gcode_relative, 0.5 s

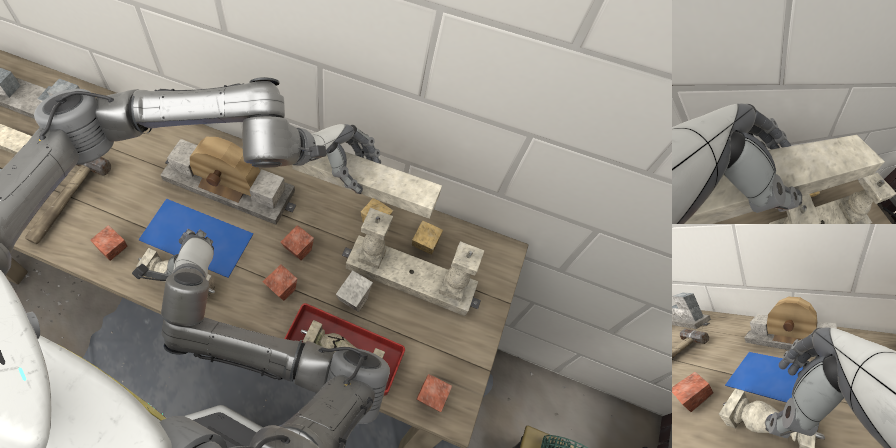R 422 201 136, -4 57 -82, 100 6 0, 65, tips 12 11 134, 25 91 135, 6 92 135, -11 92 131. L 690 -108 334, 5 -65 -76, -100 -7 0, 52, tips 12 -12 134, 25 -81 135, 7 -81 136, -12 -81 131. Base. Camera 115 -332 1243, 43 21 -88, 46 -89 1

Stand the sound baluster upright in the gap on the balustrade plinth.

T1 G91 G1 X-1.6 Y33.5 Z-37.5 A0.2 B0.2 C-0.4 S64.9
T2 G91 G1 X0.0 Y0.1 Z0.0 A0.0 B0.0 C0.0 S37.1
